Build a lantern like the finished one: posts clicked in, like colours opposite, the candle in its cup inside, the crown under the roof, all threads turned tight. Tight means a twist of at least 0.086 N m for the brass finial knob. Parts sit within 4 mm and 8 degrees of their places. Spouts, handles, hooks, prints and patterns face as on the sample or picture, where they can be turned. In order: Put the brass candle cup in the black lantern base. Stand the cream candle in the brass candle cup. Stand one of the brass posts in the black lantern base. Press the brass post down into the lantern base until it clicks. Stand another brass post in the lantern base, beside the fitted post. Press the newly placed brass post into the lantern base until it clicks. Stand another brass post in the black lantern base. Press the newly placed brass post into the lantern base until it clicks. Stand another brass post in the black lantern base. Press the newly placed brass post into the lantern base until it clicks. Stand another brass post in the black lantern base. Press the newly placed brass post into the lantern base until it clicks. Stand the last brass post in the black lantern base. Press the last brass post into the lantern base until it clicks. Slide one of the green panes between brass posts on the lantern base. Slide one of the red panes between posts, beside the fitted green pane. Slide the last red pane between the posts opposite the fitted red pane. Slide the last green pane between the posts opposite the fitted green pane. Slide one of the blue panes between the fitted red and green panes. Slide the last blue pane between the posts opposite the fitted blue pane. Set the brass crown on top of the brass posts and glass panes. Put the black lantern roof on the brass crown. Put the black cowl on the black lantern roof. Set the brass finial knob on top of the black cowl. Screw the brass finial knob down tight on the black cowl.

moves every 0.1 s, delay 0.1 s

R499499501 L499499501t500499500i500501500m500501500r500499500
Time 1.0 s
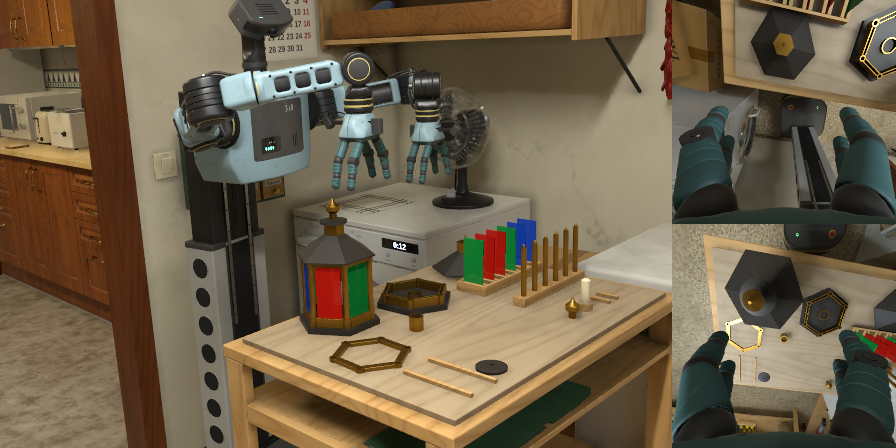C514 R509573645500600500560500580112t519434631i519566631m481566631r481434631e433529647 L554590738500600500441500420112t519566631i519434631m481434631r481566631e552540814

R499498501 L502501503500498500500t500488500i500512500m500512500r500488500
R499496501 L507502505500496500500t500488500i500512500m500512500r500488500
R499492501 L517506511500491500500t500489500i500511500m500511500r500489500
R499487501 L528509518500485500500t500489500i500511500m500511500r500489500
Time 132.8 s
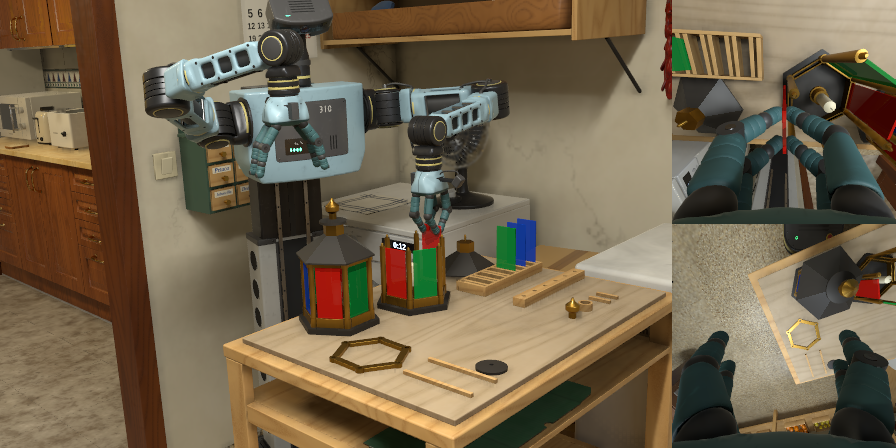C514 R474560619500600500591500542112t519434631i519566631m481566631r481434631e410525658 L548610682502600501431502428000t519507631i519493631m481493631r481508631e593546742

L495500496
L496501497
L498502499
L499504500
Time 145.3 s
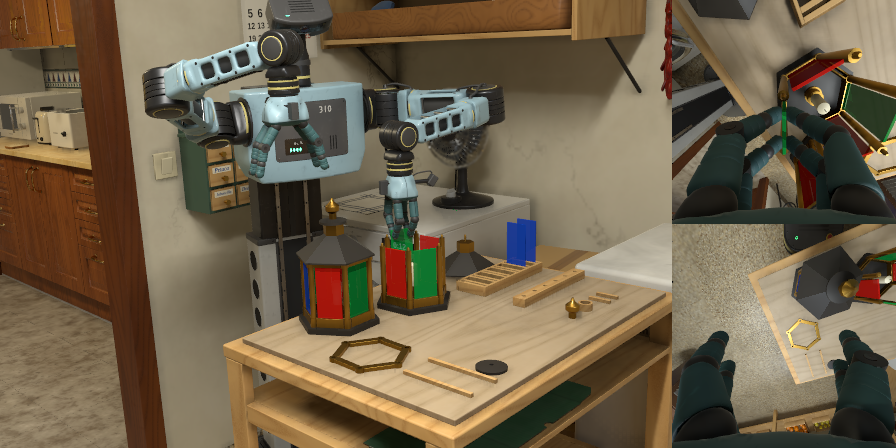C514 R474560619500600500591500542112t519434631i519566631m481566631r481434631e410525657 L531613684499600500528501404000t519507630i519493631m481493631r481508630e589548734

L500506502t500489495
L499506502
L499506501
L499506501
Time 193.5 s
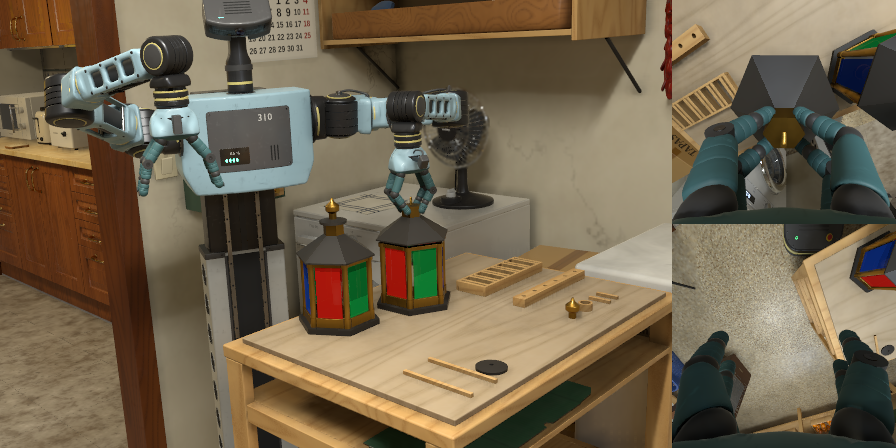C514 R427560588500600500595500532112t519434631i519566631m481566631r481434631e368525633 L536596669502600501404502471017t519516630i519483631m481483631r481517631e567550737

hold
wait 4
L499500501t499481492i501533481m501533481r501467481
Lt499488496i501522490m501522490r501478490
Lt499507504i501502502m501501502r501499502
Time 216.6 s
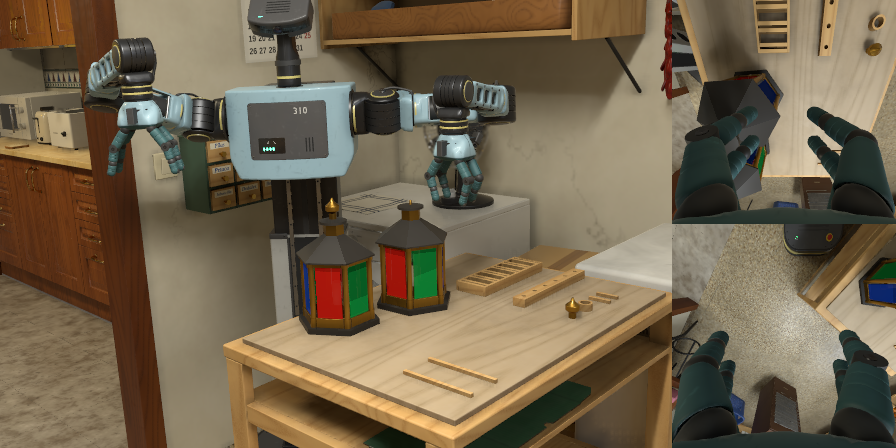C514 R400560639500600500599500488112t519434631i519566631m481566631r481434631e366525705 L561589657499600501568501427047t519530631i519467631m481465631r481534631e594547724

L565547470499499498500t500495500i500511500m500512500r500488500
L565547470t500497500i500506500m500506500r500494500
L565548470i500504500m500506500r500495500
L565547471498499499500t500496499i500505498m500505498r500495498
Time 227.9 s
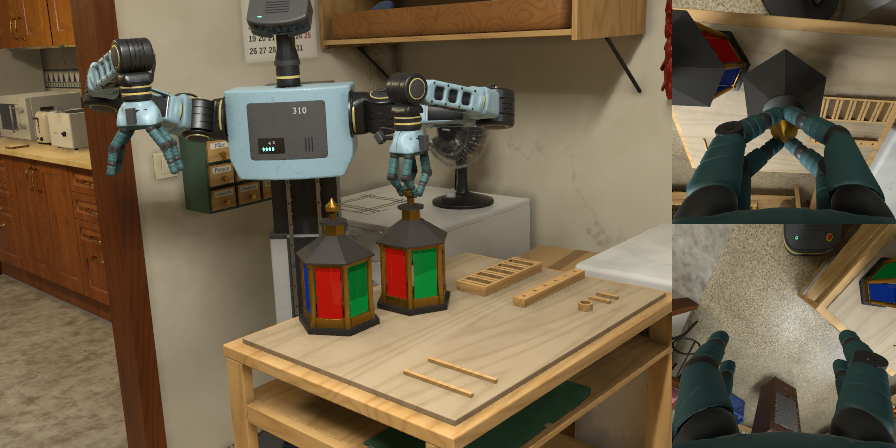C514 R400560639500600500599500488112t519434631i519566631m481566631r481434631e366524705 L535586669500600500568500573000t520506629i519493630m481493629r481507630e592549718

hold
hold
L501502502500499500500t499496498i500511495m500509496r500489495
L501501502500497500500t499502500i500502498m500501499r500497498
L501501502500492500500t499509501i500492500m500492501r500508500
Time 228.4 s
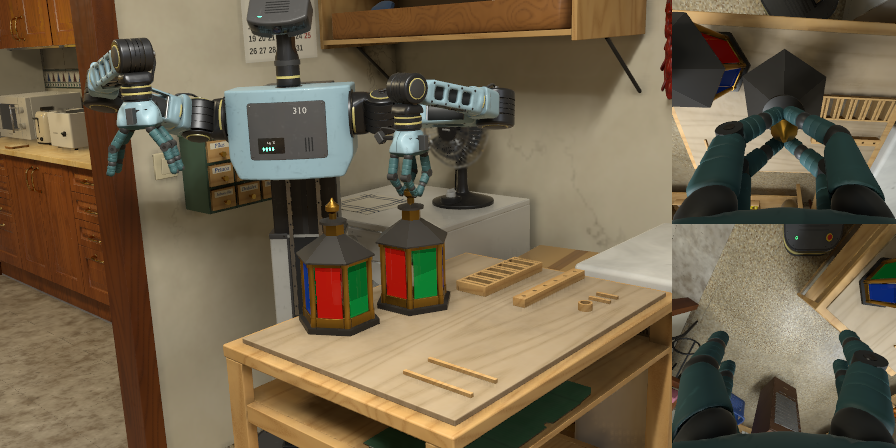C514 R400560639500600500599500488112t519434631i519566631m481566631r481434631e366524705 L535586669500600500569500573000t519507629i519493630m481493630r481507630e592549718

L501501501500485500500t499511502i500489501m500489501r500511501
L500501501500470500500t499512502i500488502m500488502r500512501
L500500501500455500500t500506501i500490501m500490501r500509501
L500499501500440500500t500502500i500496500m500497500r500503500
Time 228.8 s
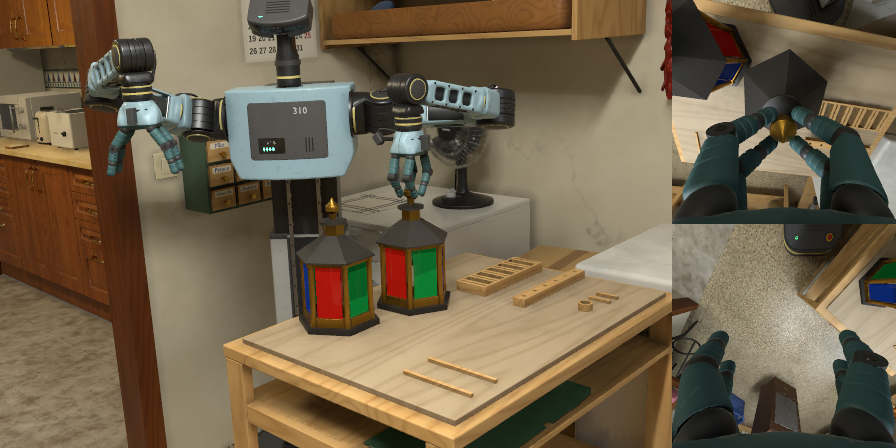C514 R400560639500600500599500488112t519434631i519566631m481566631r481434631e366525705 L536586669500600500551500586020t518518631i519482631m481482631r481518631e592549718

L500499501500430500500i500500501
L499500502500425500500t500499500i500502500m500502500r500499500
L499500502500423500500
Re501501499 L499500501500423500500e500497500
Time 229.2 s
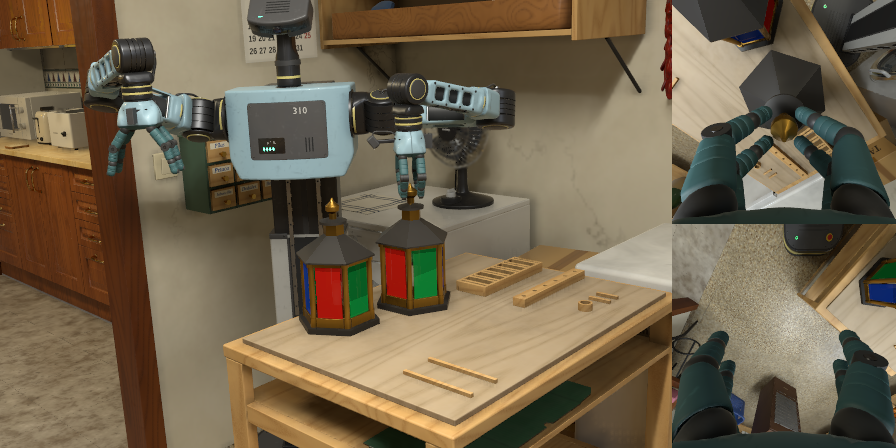C514 R400560639500600500599500488112t519434631i519566631m481566631r481434631e366524705 L536586669500600500486500599022t519519631i519480631m481480631r481519631e592549718

L500499501499422500500
L500499501499422500500
L500499502500422500500
L500500502500422500500
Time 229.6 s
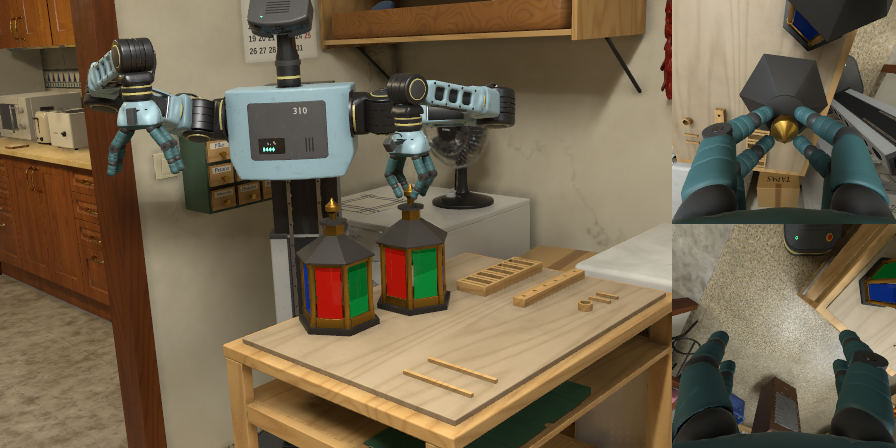C514 R400560639500600500599500488112t519434631i519566631m481566631r481434631e366525705 L536586669500600500414500551021t519518631i519481631m481481631r481519631e592548718

L500500501500422500500
L500500501500422500500
L500499501499422500500
L499499501500422500500
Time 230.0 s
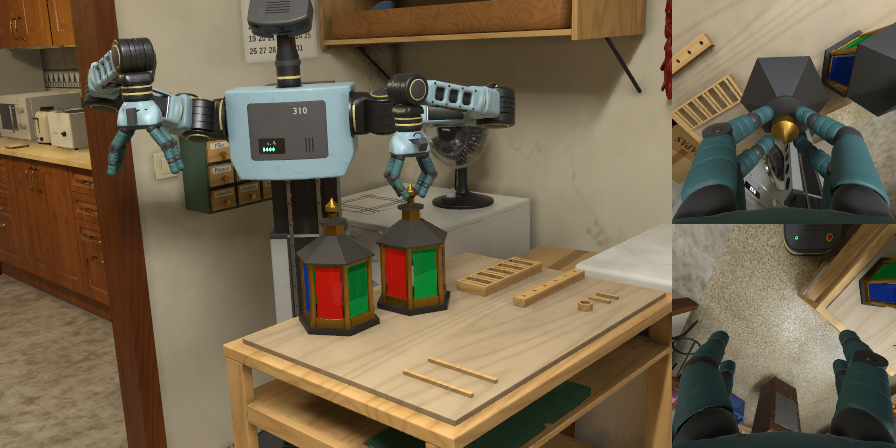C514 R400560639500600500599500488112t519434631i519566631m481566631r481434631e366525705 L536586669500600500411500454021t519518631i519481631m481482631r481519631e592549718

L499499502500422500500
L499500501500422500500
L500500501500422500500
L500499501500423500500
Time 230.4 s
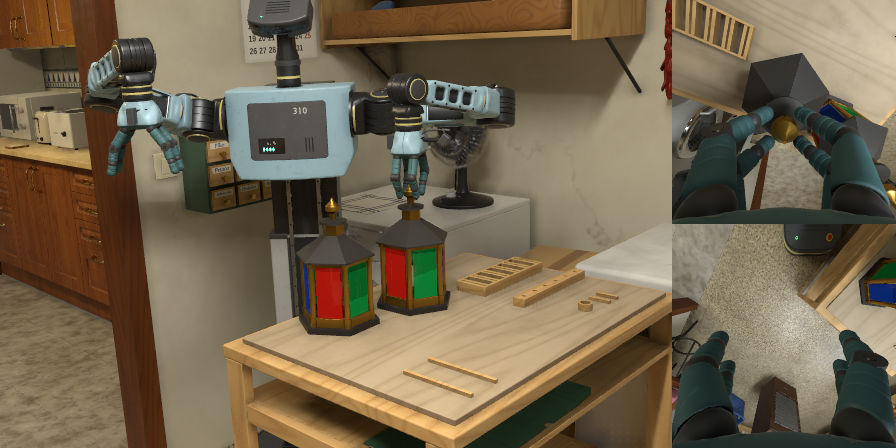C514 R400560639500600500599500488112t519434631i519566631m481566631r481434631e366525705 L536586669500600500470500405021t519518631i519481631m481482631r481519631e592549718

L500499501500423500500
L500499502500422500500
L499500501500422500500
L499500501500422500500
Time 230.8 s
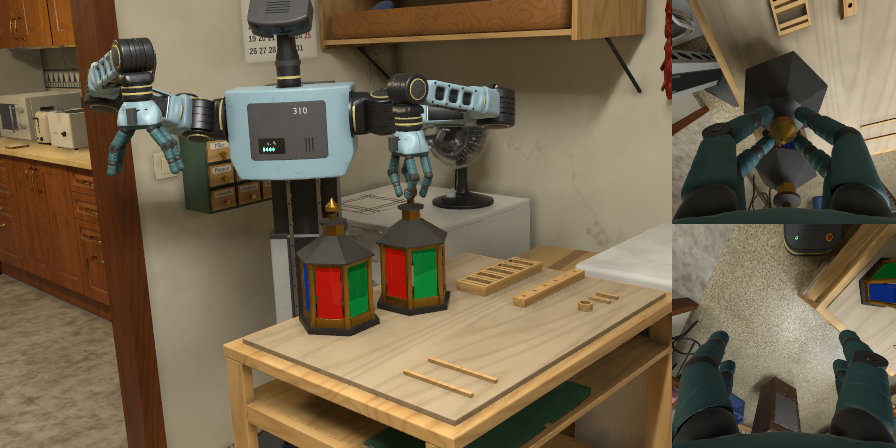C514 R400560639500600500599500488112t519434631i519566631m481566631r481434631e366525705 L536586669500600500555500417021t519518631i519481631m481482631r481519631e592549718

L499499501500422500500
L500499501500422500500
L500499501500426500500
L500500501500447500500
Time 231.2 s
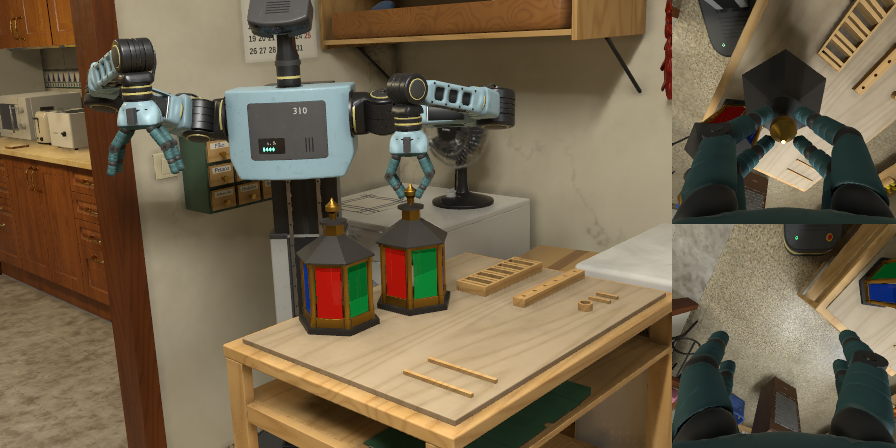C514 R400560639500600500599500488112t519434631i519566631m481566631r481434631e366525705 L536586669500600500600500492021t519518631i519481631m481482631r481519631e592549718

hold
hold
hold
hold
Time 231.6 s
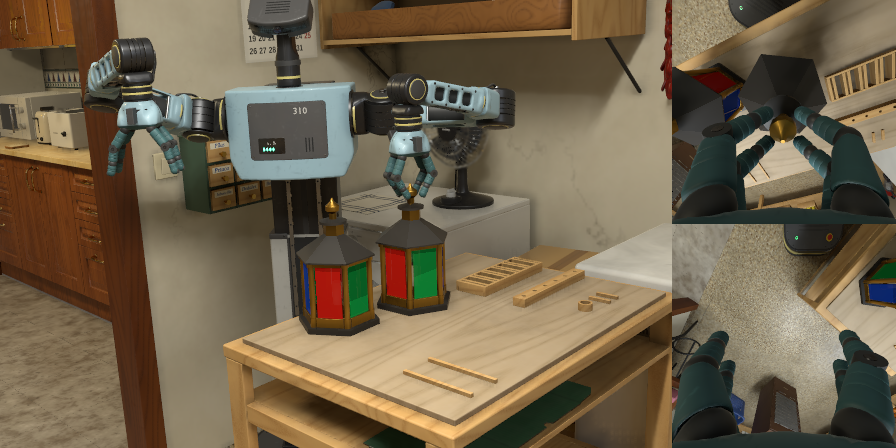C514 R400560639500600500599500488112t519434631i519566631m481566631r481434631e366525705 L536586669500600500593500537021t519518631i519481631m481482631r481519631e592549718

hold
Lt500495500i500505500m500505500r500495500
L500499502500502500500
L500500502500507500500t500495500i500505500m500505500r500495500
L500500502500515500500t500495500i500505500m500505500r500495500
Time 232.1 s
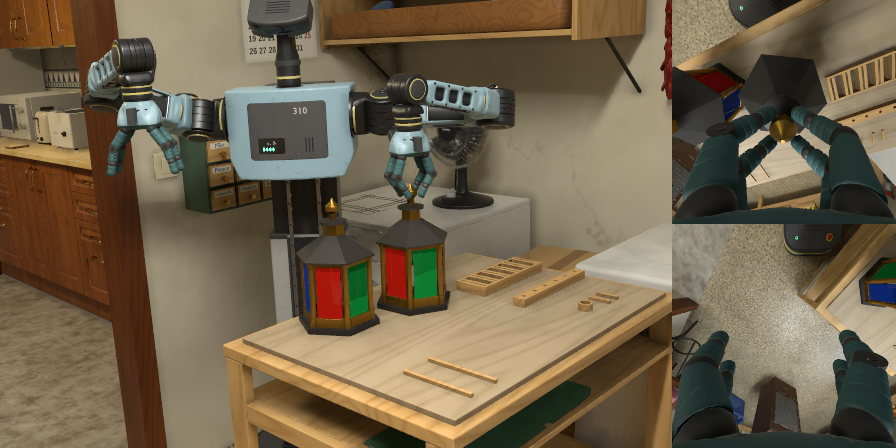C514 R400560639500600500599500488112t519434631i519566631m481566631r481434631e366525705 L536586669500600500593500536013t519514631i519485631m481485631r481515631e592549718

L499501501500530500500t500495500i500505500m500505500r500495500
L499500501500545500500t500495500i500502500m500499500r500495500
L500500501500560500500t500494500i500499500m500499500r500495500
L500500501500570500500t500497499i500502499m500501499r500499499
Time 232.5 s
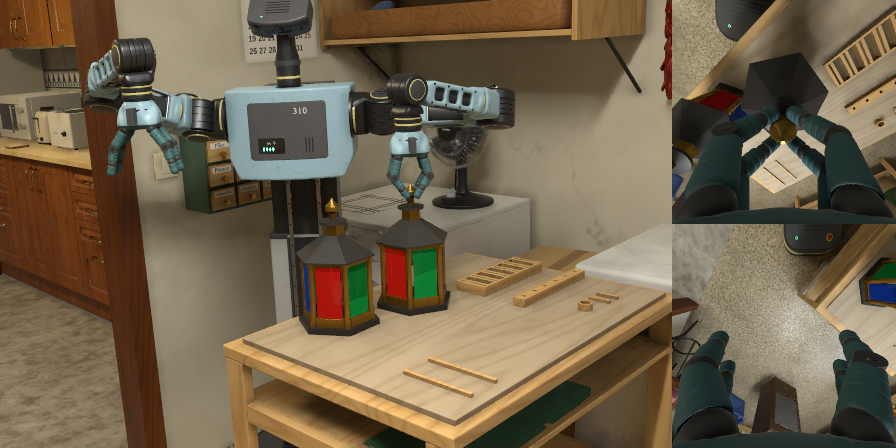C514 R400560639500600500599500488112t519434631i519566631m481566631r481434631e366525705 L536586669500600500600500491006t519509632i519487632m481488631r481510631e592549718

L500501502500575500500t500495497i500509497m500509497r500493497
L499501502500577500500t500492496i500516494m500515495r500488494
L499500502500578500500t500490495i500518492m500517493r500485493
L500500501500578500500i500516493m500515494
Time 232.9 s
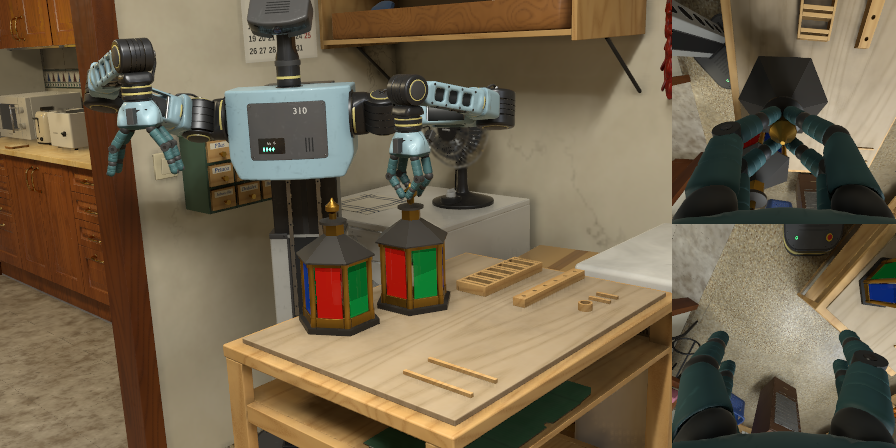C514 R400560639500600500599500488112t519434631i519566631m481566631r481434631e366525705 L535586669500600500557500418000t519506630i519490631m481491630r481508630e592549718

L500500501500578500500
L500499501499578500500
L500499501499578500500
L500499501499578500500
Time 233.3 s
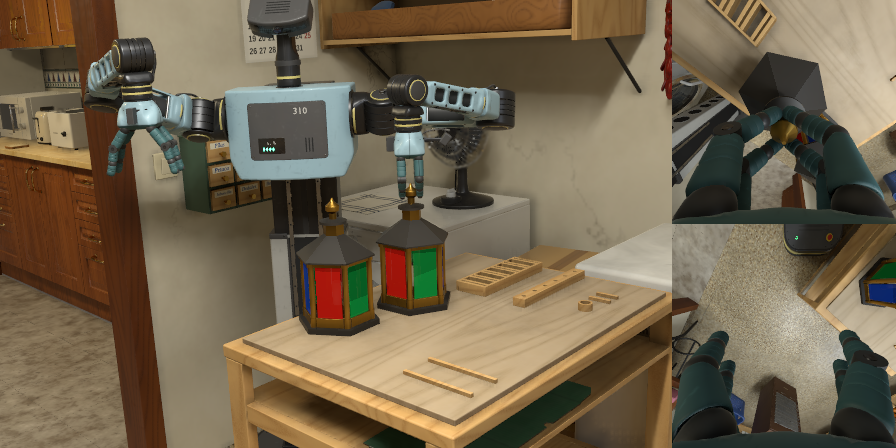C514 R400560639500600500599500488112t519434631i519566631m481566631r481434631e366525705 L536586669500600500482500402000t520506630i519491631m481493630r481507630e592550718

L500499501500578500500
L500500501500578500500
L500500501500578500500
L500500501500578500500
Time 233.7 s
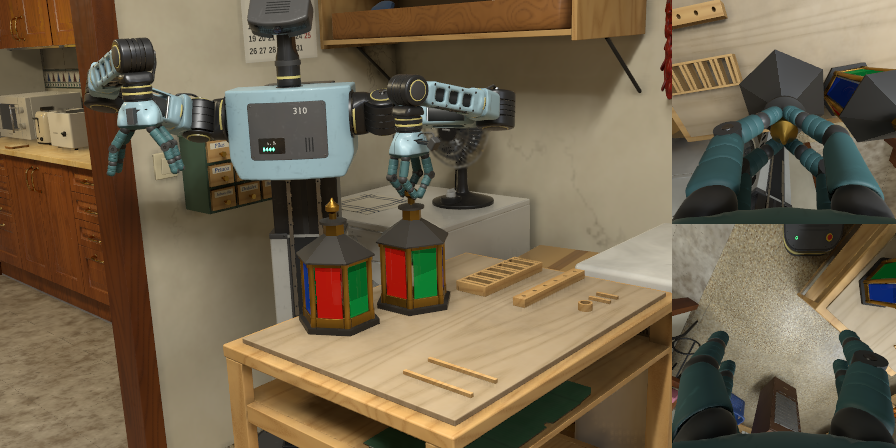C514 R400560639500600500599500488112t519434631i519566631m481566631r481434631e366525705 L536587669500600500407500463000t520506630i519491631m481493630r481507630e592550718

L500499501500578500500
L499499501500578500500
L499500501499578500500
L499500502500578500500e500498499
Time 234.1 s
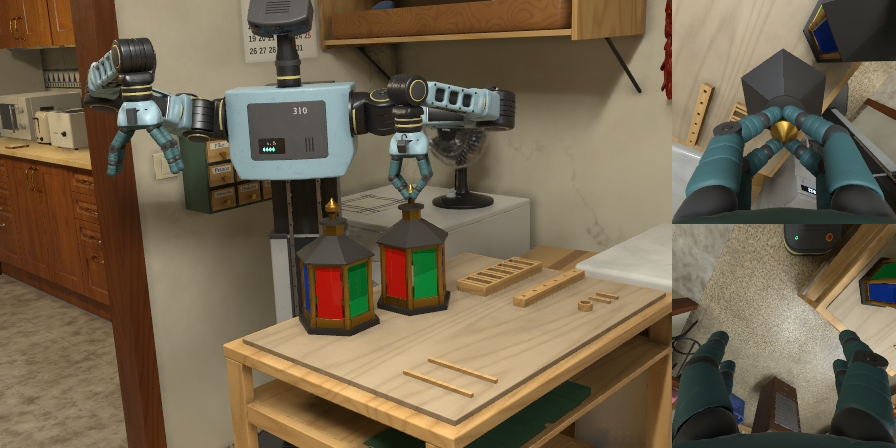C514 R400560639500600500599500488112t519434631i519566631m481566631r481434631e366525705 L536587669500600500408500539000t520506630i519491631m481493630r481507630e592550718

L500500502500578500500
L500500502500578500500
L500500501500578500500
L500499501500578500500
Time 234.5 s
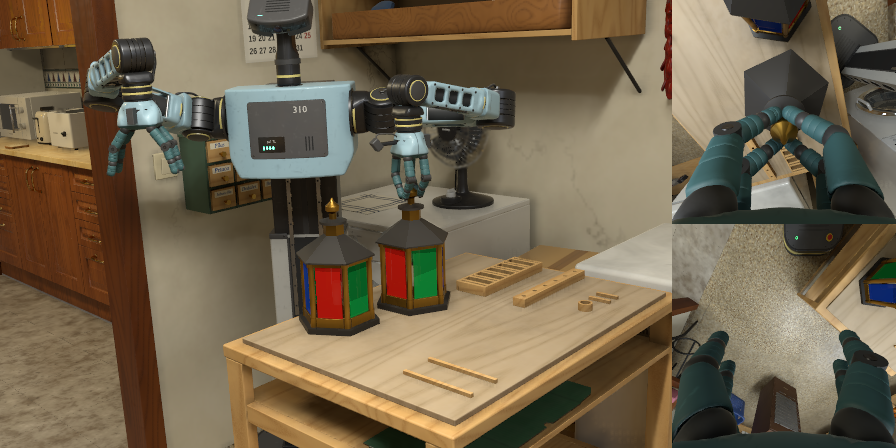C514 R400560639500600500599500488112t519434631i519566631m481566631r481434631e366524705 L536587669500600500484500599000t520506630i519491631m481493630r481507630e592549718

L500500501500577500500
L500500502500573500500
L500500502500553500500
hold
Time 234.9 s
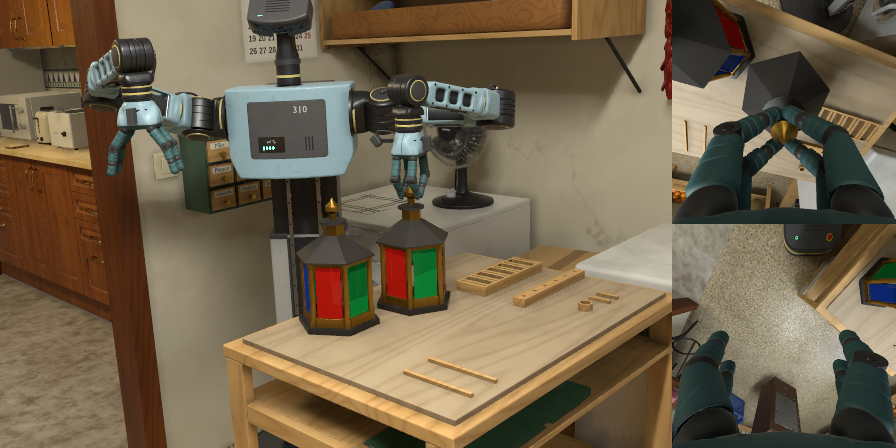C514 R400560639500600500599500488112t519434631i519566631m481566631r481434631e366524705 L536587669500600500562500579000t520506630i519491631m481493630r481507630e592549718

hold
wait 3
L500499501t499494497i500513494m500510495r500489495
L500498501500498500500t499501499i500504497m500502498r500498498
L500498501500493500500t499510501i500495500m500492501r500508501
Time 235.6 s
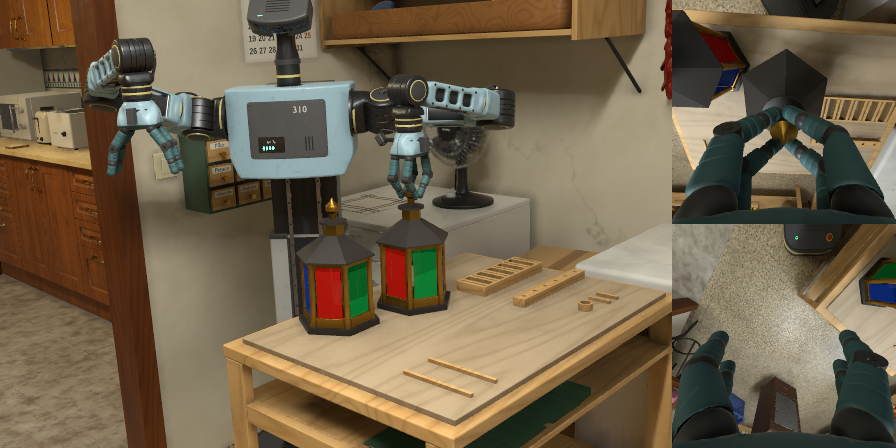C514 R400560639500600500599500488112t519434631i519566631m481566631r481434631e366524705 L536587669500600500568500573000t520506630i519490631m481493630r481507630e592550718

L499498501500485500500t499512501i500491500m500489501r500511501
L499498502500470500500t499511501i500490501m500488501r500511501
L499499502500455500500t499507501
L500500501500440500500t500502500i500497500m500497500r500503500
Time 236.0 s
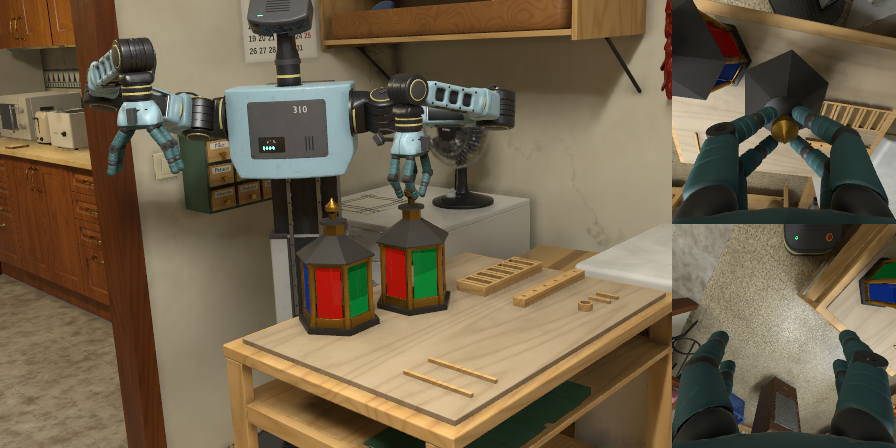C514 R400560639500600500599500488112t519434631i519566631m481566631r481434631e366524705 L536586669500600500556500583018t519517631i519484631m481484631r481516631e592550718

L500500501500430500500t500499500i500500501
L500500501500425500500i500501500m500501500r500499500
L500499501500423500500
L499499501500423500500
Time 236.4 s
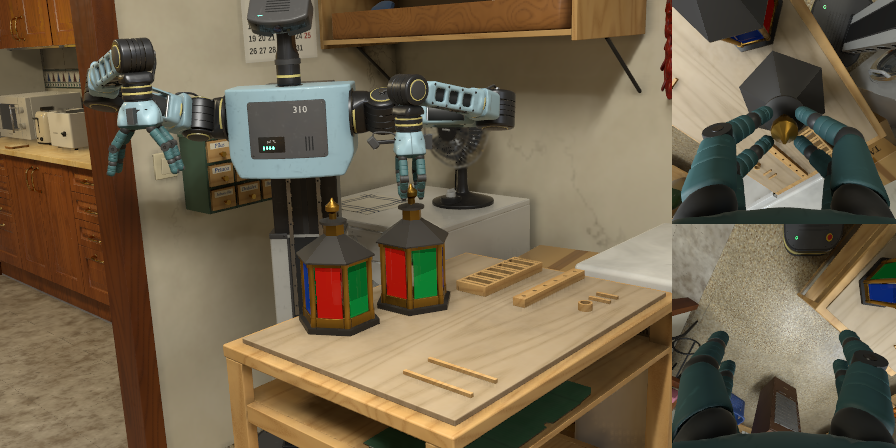C514 R400560639500600500599500488112t519434631i519566631m481566631r481434631e366524705 L536586669500600500486500599021t519519631i519481631m481481631r481519631e592550718

L499499502499422500500
L499500502499422500500
L500500502500422500500
L500499501500422500500
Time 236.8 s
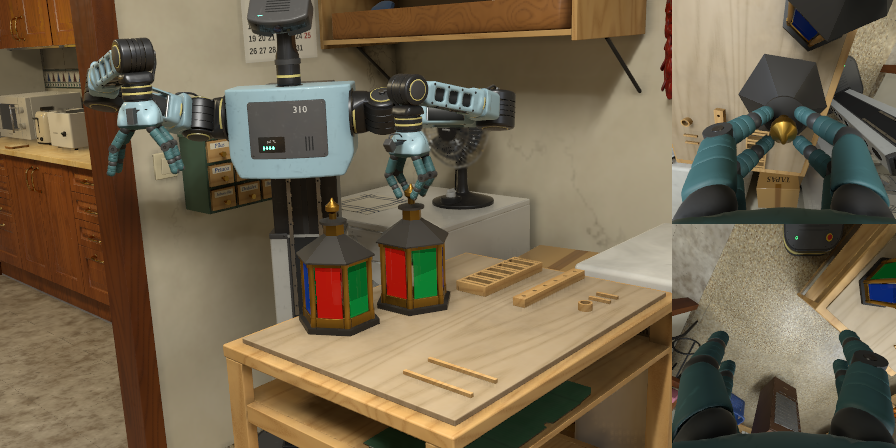C514 R400560639500600500599500488112t519434631i519566631m481566631r481434631e366524705 L536586669500600500409500541020t519518631i519482631m481481631r481518631e592550718

L500499501500422500500
L500499501500422500500
L500500501500422500500
L500500501500422500500
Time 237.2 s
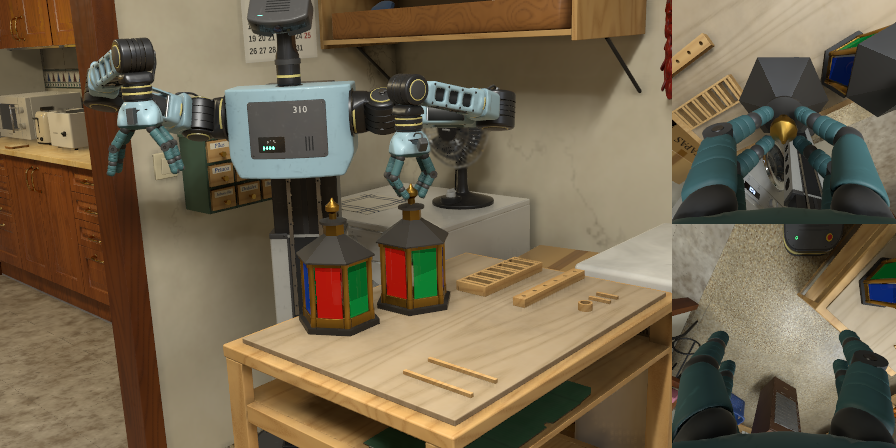C514 R400560639500600500599500488112t519434631i519566631m481566631r481434631e366524705 L536586669500600500411500454020t519518631i519482631m481482631r481518631e592550718

L499500501500422500500
L499499502500422500500
L499499502500423500500
L500499501500423500500
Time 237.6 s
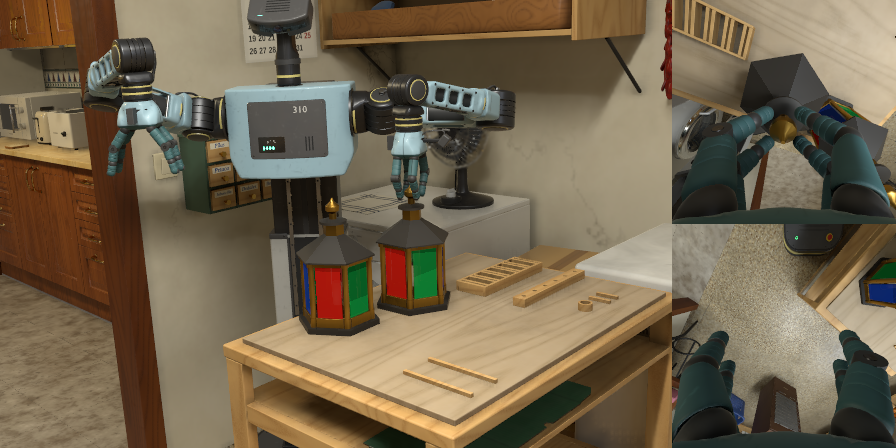C514 R400560639500600500599500488112t519434631i519566631m481566631r481434631e366524705 L536586669500600500481500402020t519518631i519482631m481482631r481518631e592550718

L500499501500422500500
L500500501500422500500
L500500501500422500500
L499500501500422500500
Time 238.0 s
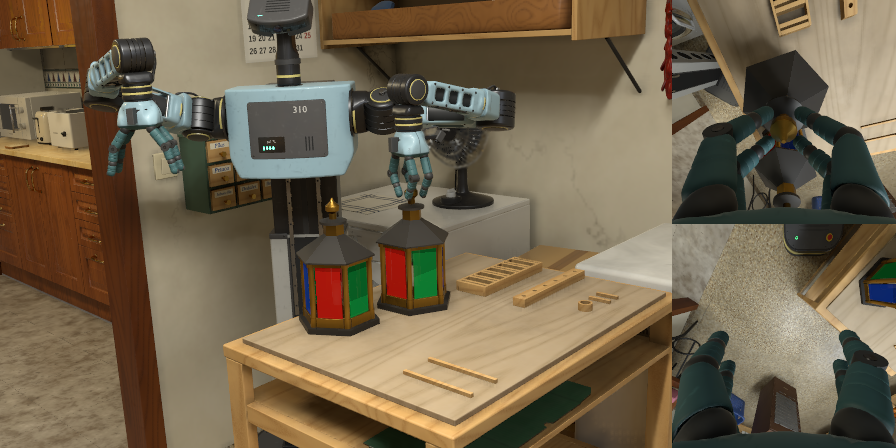C514 R400560639500600500599500488112t519434631i519566631m481566631r481434631e366524705 L536586669500600500564500424020t519518631i519482631m481482631r481518631e592550718

L499499501500422500500e501499499
L500499501500422500500
L500499501500426500500
L500500502500447500500
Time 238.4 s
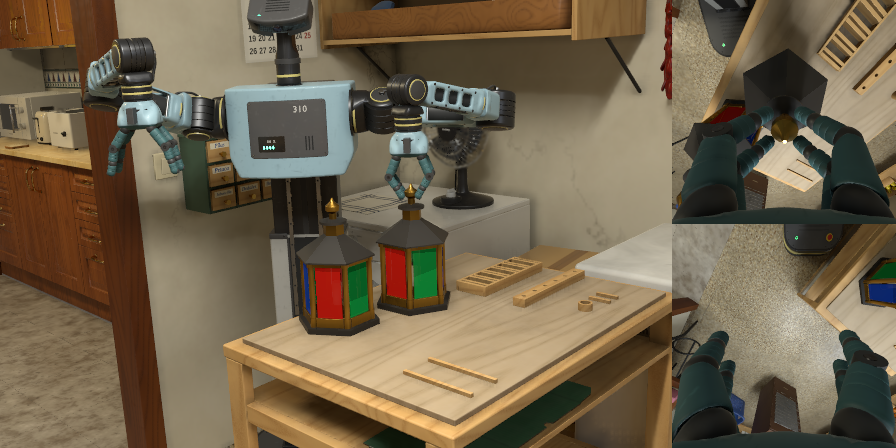C514 R400560639500600500599500488112t519434631i519566631m481566631r481434631e365524705 L536586669500600500600500503020t519518631i519482631m481482631r481518631e592549718

hold
hold
hold
hold
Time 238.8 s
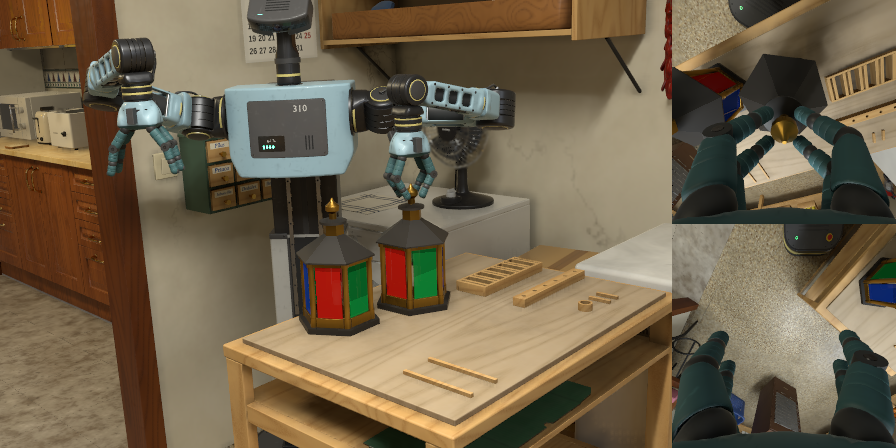C514 R400560639500600500599500488112t519434631i519566631m481566631r481434631e365524705 L536586669500600500593500537020t519518631i519482631m481482631r481518631e592549718

hold
Lt500495500i500505500m500504500r500495500
L500499501500502500500
L500499501500507500500t500495500i500505500m500504500r500495500
L500500501500515500500t500495500i500505500m500504500r500495500
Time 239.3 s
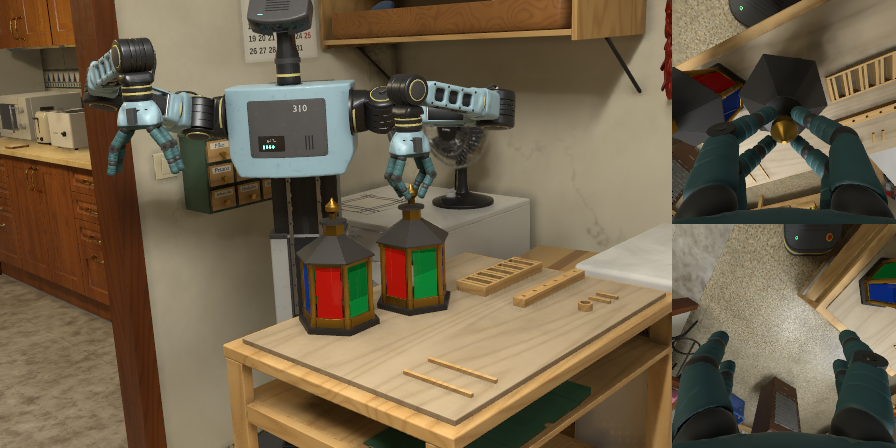C514 R400560639500600500599500488112t519434631i519566631m481566631r481434631e365524705 L536586669500600500593500536013t519514631i519485631m481484631r481515631e592549718

L499501501500530500500t500495500i500505500m500504500r500495500
L499501501500545500500t500499500i500505500m500504500r500495500
L499500501500560500500t500501500i500501500m500504500r500499500
L500500501500570500500t500497499i500504498m500502499r500496498
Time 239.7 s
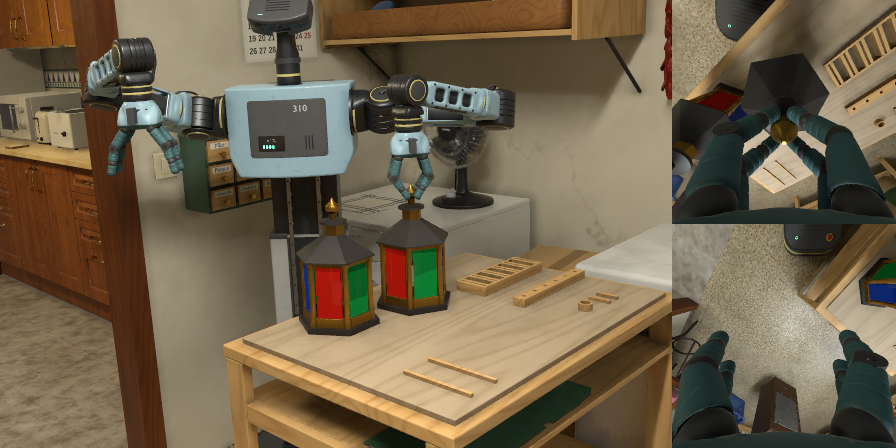C514 R400560639500600500599500488112t519434631i519566631m481566631r481434631e365524705 L536587669500600500600500491006t519511631i519489632m481488631r481511632e592550718

L500500501500575500500t500493498i500509496m500507497r500491496
L500500501500577500500t500490496i500514493m500512494r500485493
L499500501500578500500t500491496i500515493m500513494r500485493
L499500501499578500500
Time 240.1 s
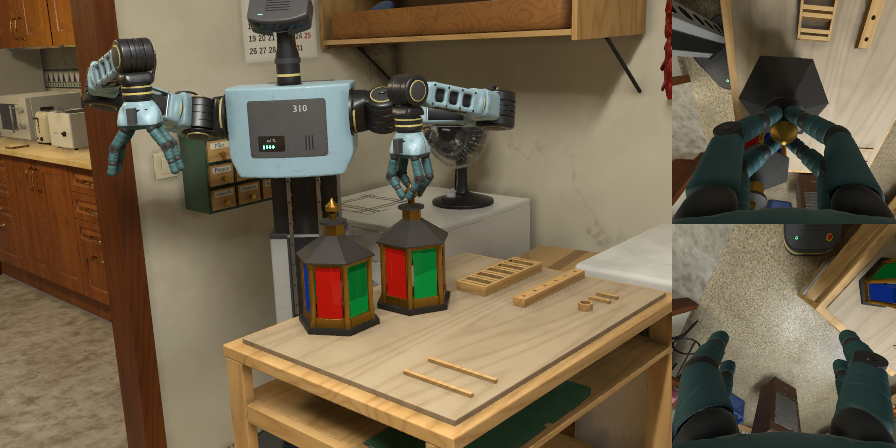C514 R400560639500600500599500488112t519434631i519566631m481566631r481434631e365524705 L536587669500600500557500418000t519507630i519491630m481491630r481509630e592550718

L499499501499578500500i500513494
L500499502499578500500
L500499501500578500500
L500499501500578500500
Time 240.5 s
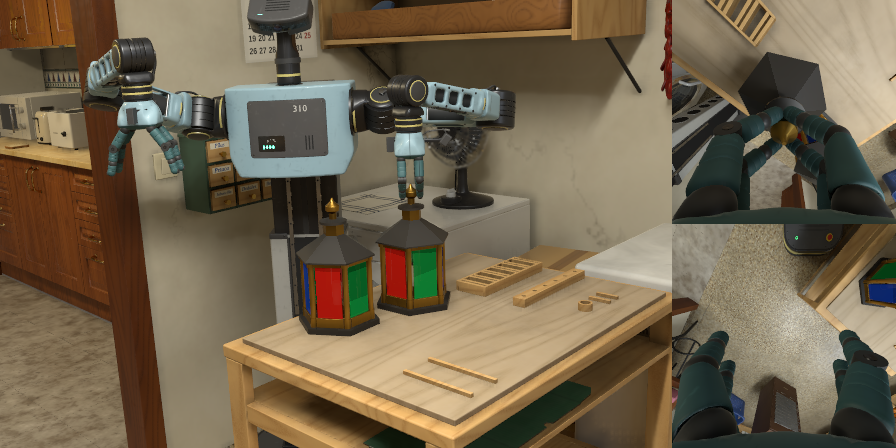C514 R400560639500600500599500488112t519434631i519566631m481566631r481434631e365524705 L536587669500600500471500404000t520507630i519492630m481491630r481509630e592550718

L500499501500578500500
L500499502500578500500
L500499502500578500500
Re502500499 L499499501499578500500e500498499
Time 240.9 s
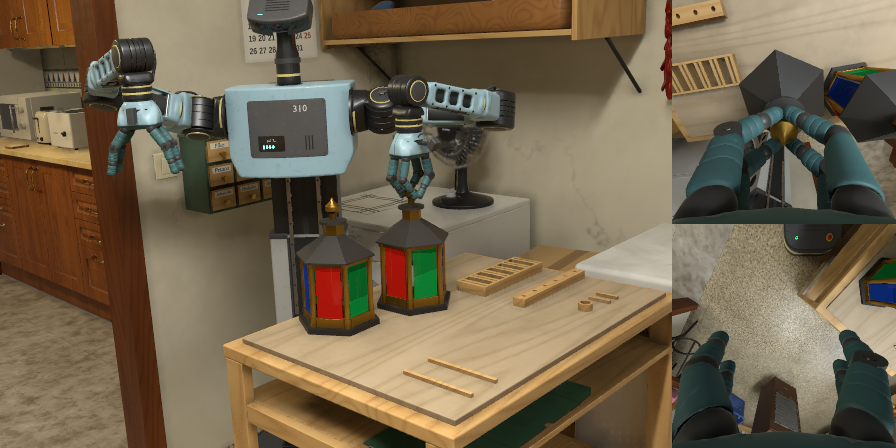C514 R400560639500600500599500488112t519434631i519566631m481566631r481434631e365524705 L536587669500600500412500453000t520507630i519492630m481491630r481509630e592550718

L499500501499578500500
L500499501499578500500
L500499502500578500500
L500499501500577500500
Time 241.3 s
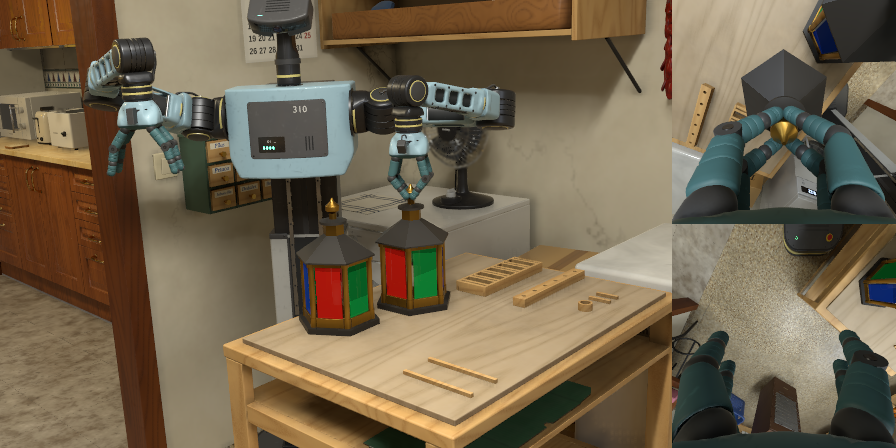C514 R400560639500600500599500488112t519434631i519566631m481566631r481434631e366524705 L536587669500600500413500549000t520507630i519492630m481492630r481509630e592550718

L500500501500577500500
L500500501500578500500
L500500502500578499500
L500499501500578499500
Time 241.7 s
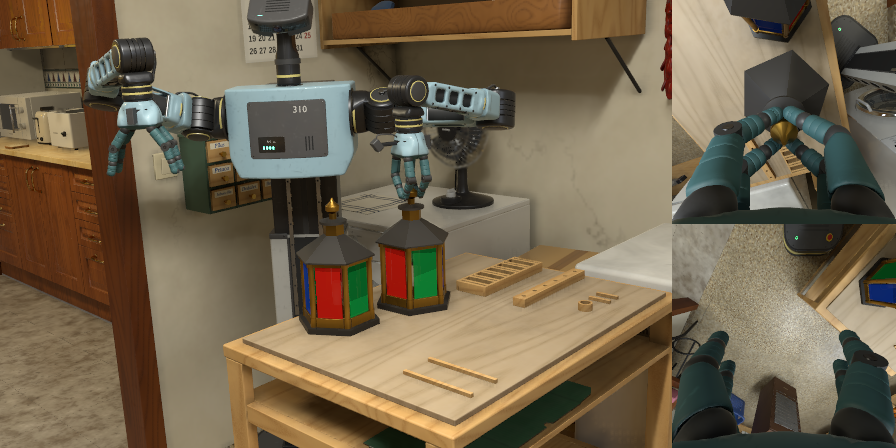C514 R400560639500600500599500488112t519434631i519566631m481566631r481434631e366524705 L536587669500600500484500599000t520506630i519492630m481492630r481509630e592550718

L500499501500578500500
L500500501500574500500
L500500502500553500500
L500499502500529500500
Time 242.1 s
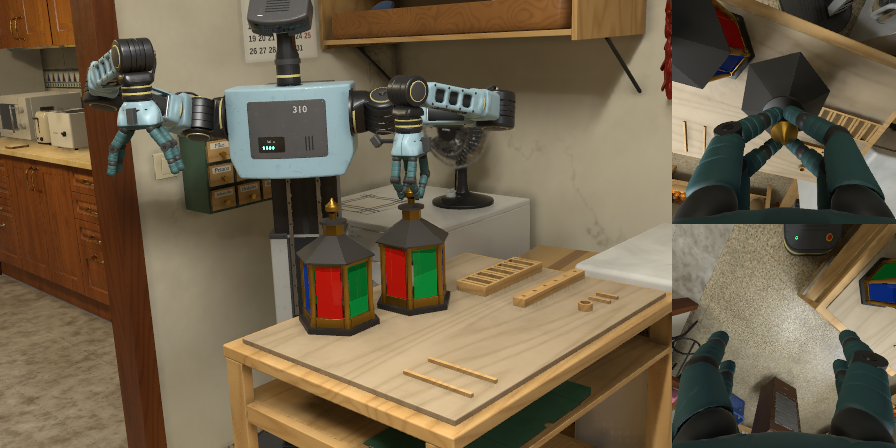C514 R400560639500600500599500488112t519434631i519566631m481566631r481434631e366524705 L536587669500600500556500583000t520506630i519492630m481492630r481509630e592550718

hold
L500499501t499495498i500511495m500509496r500489495
Lt499496498i500508496m500507497r500491496
hold
Lt499498499i500507497m500505498r500493497
L500498501500499500500t499503500i500501499m500499499r500499499
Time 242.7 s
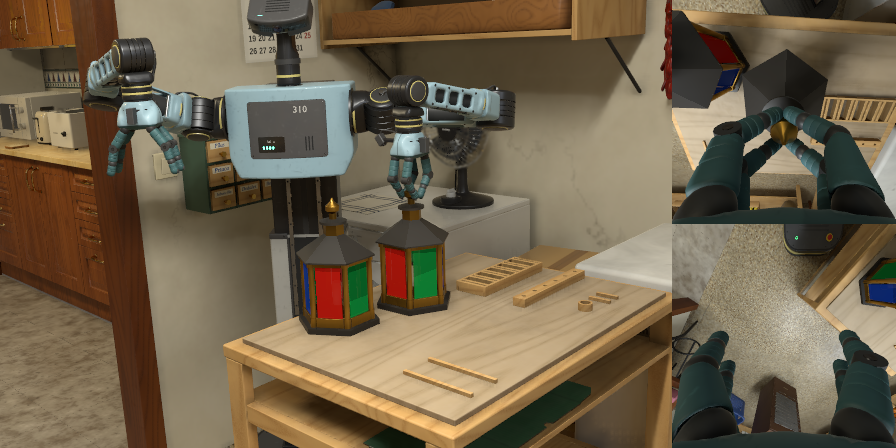C514 R400560639500600500599500488112t519434631i519566631m481566631r481434631e366524705 L536587669500600500569500573000t519507630i519491630m481491630r481509630e592550718

L500498501500495500500t499509501i500493500m500493501r500507500
L500498501500490500500t499511501i500490501m500491501r500509501
L499499501500478500500t499510501i500490501m500491501r500510501
L499499502500463500500m500494501r500506501
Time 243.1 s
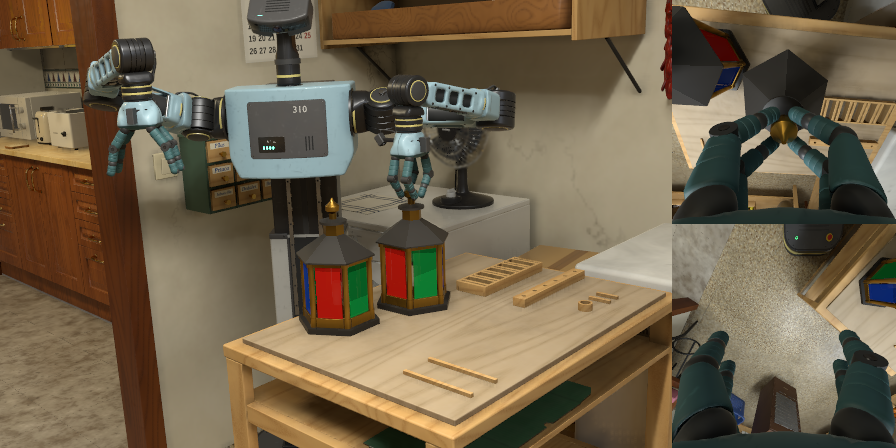C514 R400560639500600500599500488112t519434631i519566631m481566631r481434631e366524705 L536587669500600500565500576012t519514630i519486630m481486630r481514630e592550718

L499500502500447500500t500501500i500498500m500498500r500502500
L500500501500434500500
L500500501500427500500
L500499501499423500500
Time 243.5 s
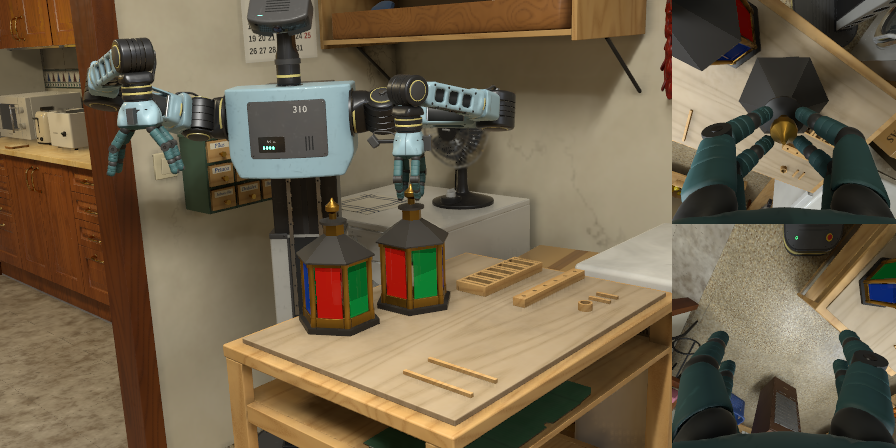C514 R400560639500600500599500488112t519434631i519566631m481566631r481434631e366524705 L536587669500600500508500600022t518519631i519481631m481481631r481519631e592550718

L500499502499423500500
L500499502500422500500
L500499501500422500500
L499499501500422500500
